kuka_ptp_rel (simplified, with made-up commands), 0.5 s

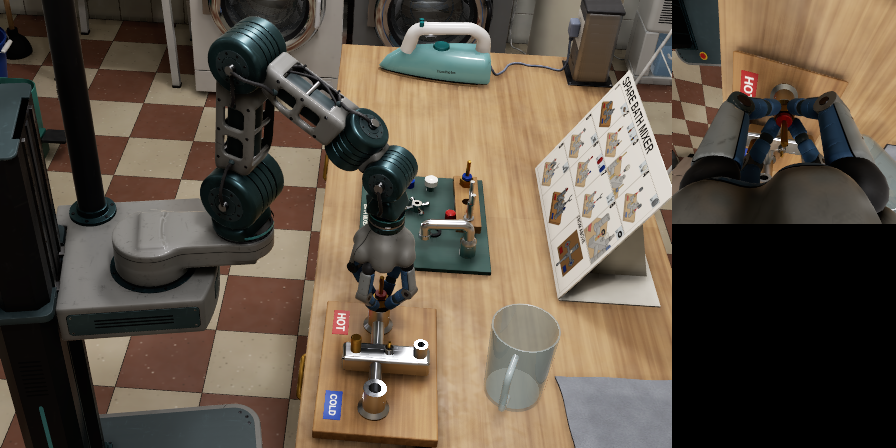R joints 1 33 -4 130 0 54 8, 452 -153 94, 0 0 -100, 74 -67 0, 20, tips 0 -19 157, 19 0 157, 0 20 157, -20 0 157. Torso joints 579. Base. Camera 187 -1316 1221, 12 77 -63, 99 -13 3

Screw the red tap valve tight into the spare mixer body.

PTP_REL {A1 -7.24, A2 10.40, A3 2.98, A4 -3.24, A5 0.24, A6 0.20, A7 55.18}
GRIP(4.9)
